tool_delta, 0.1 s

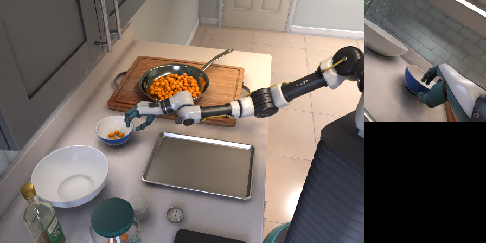R -194 880 1025, -61 79 -8, -78 -62 -9, 29, tips 16 26 124, 23 70 125, 6 70 124, -10 40 66, -21 39 59. Camera 945, 0 64 77, 100 0 0

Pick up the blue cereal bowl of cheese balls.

R500495521500500500497t499501501i500497500m500497500r500500500l500500501
